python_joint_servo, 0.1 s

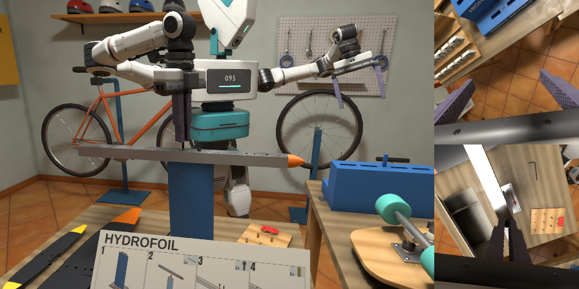R joints 113 54 -97 89 -77 102 -168, 482 -327 423, 0 0 -100, -39 92 0, 9. L joints 125 72 -97 108 -87 99 -25, 458 392 480, 34 8 -94, -80 -50 -33, 128. Torso joints 376. Base. Camera 1102 -547 588, -86 44 -27, 46 89 1
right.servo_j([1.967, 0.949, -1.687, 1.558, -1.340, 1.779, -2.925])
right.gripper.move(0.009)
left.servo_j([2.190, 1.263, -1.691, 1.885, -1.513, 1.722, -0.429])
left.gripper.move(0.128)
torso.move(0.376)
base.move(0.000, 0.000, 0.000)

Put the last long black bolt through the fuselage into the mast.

right.servo_j([1.962, 0.941, -1.691, 1.557, -1.346, 1.776, -2.912])
right.gripper.move(0.000)
